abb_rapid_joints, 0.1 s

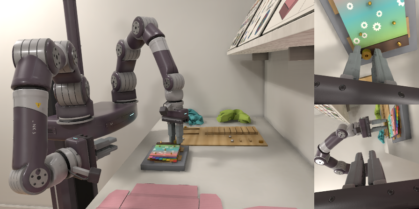R joints 64 46 35 80 -138 -106 -77, 291 -334 147, 26 97 2, 0 2 -100, 12. L joints -31 24 26 101 1 30 101, 375 -6 62, -1 0 -100, -94 34 1, 24. Torso joints 662. Base. Camera 658 -898 356, -36 92 -16, 93 36 -6
T_ROB_R: MoveAbsJ [64.4,45.5,35.0,80.0,-137.6,-105.5,-77.0], vmax, fine, tool0;
T_ROB_R: g_MoveTo 11.6;
T_ROB_L: MoveAbsJ [-31.4,24.5,25.6,101.0,0.7,29.6,100.7], vmax, fine, tool0;
T_ROB_L: g_MoveTo 23.9;
Set_torso [662.2];
Set_base [0.0,0.0,0.0];

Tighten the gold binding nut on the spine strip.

T_ROB_L: MoveAbsJ [-31.5,24.1,25.8,101.2,0.0,29.0,129.8], vmax, fine, tool0;
Set_base [0.0,0.1,0.0];
